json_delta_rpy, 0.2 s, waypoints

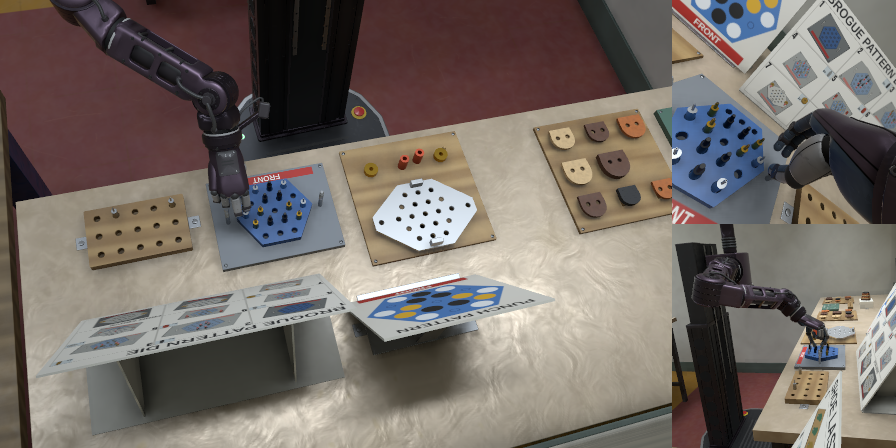R 449 -288 880, 9 -1 -100, 99 -7 9, 15, tips 12 25 104, 20 53 105, 5 54 105, -9 34 53, -18 33 48. Base. Camera 964 -362 1908, -38 20 -90, 29 95 9

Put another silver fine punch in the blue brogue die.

{"arm": {"position": {"x": -38.3, "y": -78.3, "z": 10.7}, "rotation": {"roll": 0.0, "pitch": 0.0, "yaw": -10.2}, "grip": 0.23, "thumb": {"thumb_x": 0.6, "thumb_y": -1.6, "thumb_z": 0.0}, "index": {"index_x": 0.0, "index_y": 1.9, "index_z": -0.4}, "middle": {"middle_x": -0.4, "middle_y": 1.4, "middle_z": 0.0}, "ring": {"ring_x": 0.0, "ring_y": -0.1, "ring_z": 2.9}, "little": {"little_x": 0.0, "little_y": -0.4, "little_z": 0.0}}, "base": {"forward": 0.1, "left": 0.1, "turn_left": 0.0}}
